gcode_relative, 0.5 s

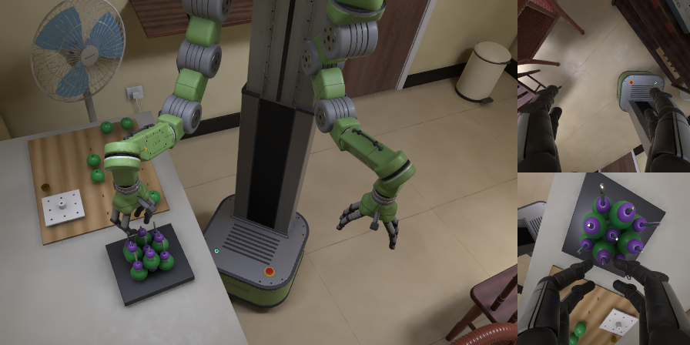R 561 -186 964, 0 0 -100, 97 -26 0, 28, tips 18 -22 147, 18 22 147, -18 22 147, -18 -22 146. L 334 411 987, 0 0 -100, 0 -100 0, 126, tips 18 74 147, 18 -74 147, -18 -74 147, -18 74 147. Base. Camera 1144 317 1993, -65 -19 -74, -37 93 8

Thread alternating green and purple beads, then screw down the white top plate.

T1 G91 G1 X-59.5 Y-19.3 Z31.6 A0.0 B0.1 C8.8 S39.7
T1 M100 (thumb) 0.0 -6.1 0.0
T1 M100 (index) 0.0 6.2 0.0
T1 M100 (middle) 0.0 6.0 0.4
T1 M100 (ring) 0.0 -5.7 -0.1
